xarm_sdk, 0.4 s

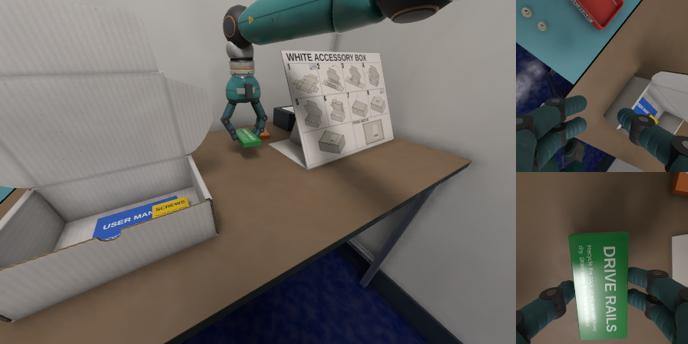R 625 -234 868, 1 -1 -100, -7 -100 1, 45, tips 0 -32 145, 12 30 146, -12 30 146. L 397 339 1030, 30 -30 -90, 57 -70 42, 29, tips 0 23 146, 12 -22 146, -12 -22 146. Base. Head -28 33. Camera 187 -42 1045, 74 -39 -55, -47 -88 0
right.set_servo_cartesian([625.4, -233.8, 868.1, 179.4, -0.4, -4.2])
right.set_gripper_position(305)
right.move_thumb(0.0, -32.4, 145.4)
right.move_index(11.5, 30.1, 146.5)
right.move_middle(-11.5, 29.8, 146.4)
left.set_servo_cartesian([397.0, 338.7, 1030.1, 154.9, -2.5, 40.2])
left.set_gripper_position(193)
left.move_thumb(0.0, 23.4, 145.5)
left.move_index(11.5, -22.4, 146.4)
left.move_middle(-11.5, -22.1, 146.2)
base.move(0.0, 0.0, 0.0)
head.move(-28.0, 33.0)

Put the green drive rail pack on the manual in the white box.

right.set_servo_cartesian([577.7, -231.5, 920.1, 180.1, -0.3, -12.9])
right.set_gripper_position(206)
right.move_thumb(0.0, -23.2, 143.5)
right.move_index(11.5, 23.7, 145.4)
right.move_middle(-11.5, 23.3, 145.3)
left.set_servo_cartesian([396.9, 338.8, 1029.7, 154.9, -2.5, 40.2])
left.set_gripper_position(195)
left.move_thumb(0.0, 23.7, 145.6)
left.move_index(11.5, -21.8, 146.7)
left.move_middle(-11.5, -21.6, 146.1)
head.move(-27.9, 33.0)
